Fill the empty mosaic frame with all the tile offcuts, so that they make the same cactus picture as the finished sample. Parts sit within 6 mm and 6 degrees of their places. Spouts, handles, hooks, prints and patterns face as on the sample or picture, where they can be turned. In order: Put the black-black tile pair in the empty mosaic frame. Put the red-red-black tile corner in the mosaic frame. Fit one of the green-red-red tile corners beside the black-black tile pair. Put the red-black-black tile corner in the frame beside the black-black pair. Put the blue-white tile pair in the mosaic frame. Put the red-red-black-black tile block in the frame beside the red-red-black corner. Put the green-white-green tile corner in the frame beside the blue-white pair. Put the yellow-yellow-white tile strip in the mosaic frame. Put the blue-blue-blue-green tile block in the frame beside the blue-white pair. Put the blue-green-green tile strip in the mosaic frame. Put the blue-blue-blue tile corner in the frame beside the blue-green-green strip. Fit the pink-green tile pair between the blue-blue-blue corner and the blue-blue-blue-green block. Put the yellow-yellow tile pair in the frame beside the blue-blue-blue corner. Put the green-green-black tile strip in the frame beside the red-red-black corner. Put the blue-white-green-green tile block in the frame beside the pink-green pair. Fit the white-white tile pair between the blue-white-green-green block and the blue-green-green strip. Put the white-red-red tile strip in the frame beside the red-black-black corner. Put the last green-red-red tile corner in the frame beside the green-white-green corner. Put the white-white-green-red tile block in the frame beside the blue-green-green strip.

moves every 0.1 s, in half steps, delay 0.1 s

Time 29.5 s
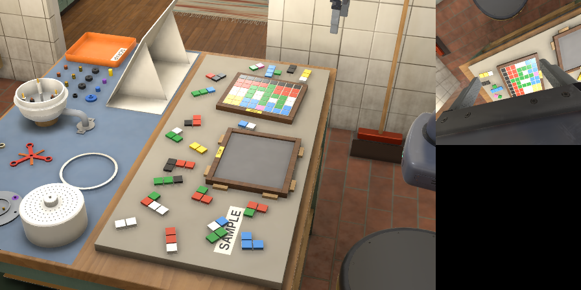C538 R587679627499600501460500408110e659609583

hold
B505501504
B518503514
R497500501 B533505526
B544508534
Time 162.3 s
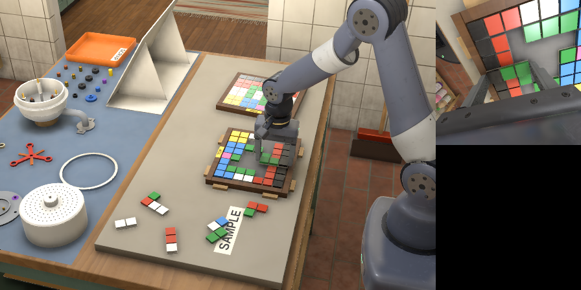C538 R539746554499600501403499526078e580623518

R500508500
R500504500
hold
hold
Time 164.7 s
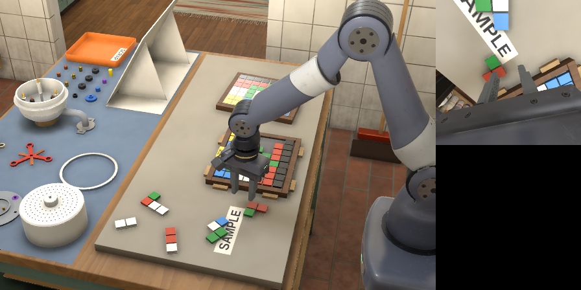C538 R514743515500600501417499556038e570623499

R444500409499526502500
R451504419499524502500
R458510431499522502500
R471516452497516501500
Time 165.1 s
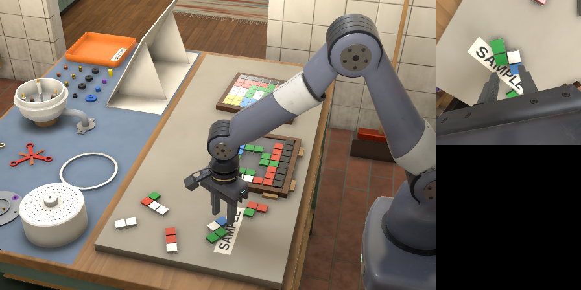C538 R501744494499600501431499572038e561628489

R482516472498510499500
R492510488
hold
R502498501499500502500
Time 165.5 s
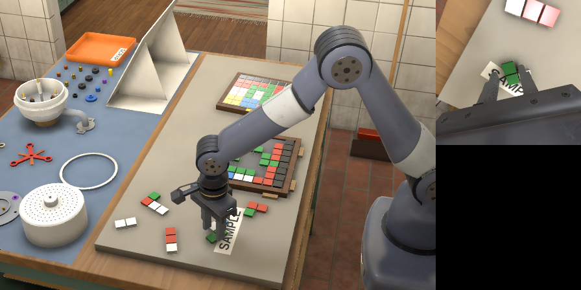C538 R497747488500600500436500577038e558630487

hold
R501500503
R501508503
R498516504499498502500
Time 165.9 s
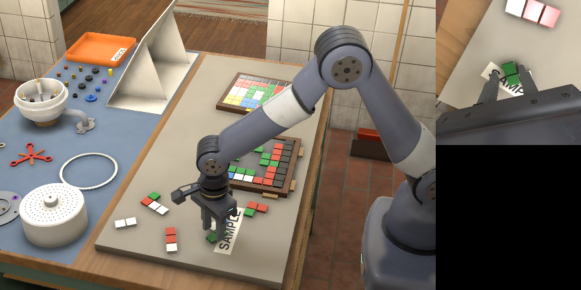C538 R497748488499600500436499577038e558630487

R499518502
R502516501
R502510501
R502506501
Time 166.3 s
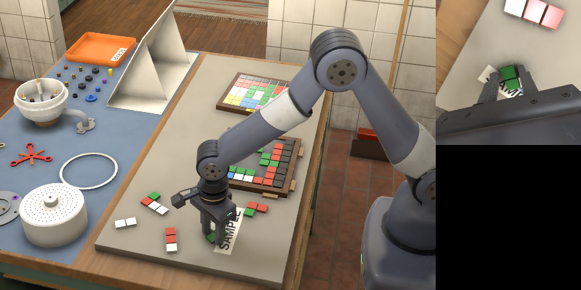C538 R496751489498600500435499576038e556632487

hold
hold
R502498501500500500484
hold
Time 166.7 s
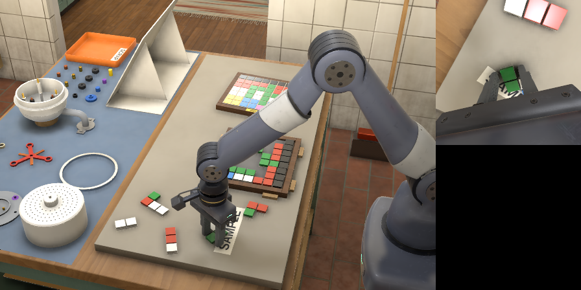C538 R496752489499600500435499576038e556632487

hold
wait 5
R504498502
hold
hold
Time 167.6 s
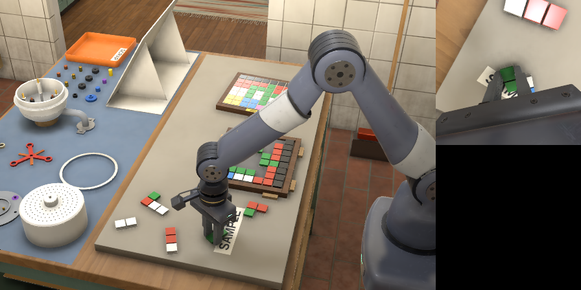C538 R496752489499600500435499576025e556632487

hold
R502484501
R503472503
R508464517500490500500
R515462535500476500500
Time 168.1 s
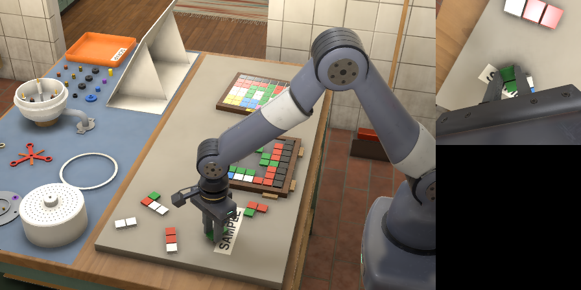C538 R496749489499600500435499576025e557631487

R529468563500452500500
R539482585500432500500
R543492596500420500500
R542496598500412500500
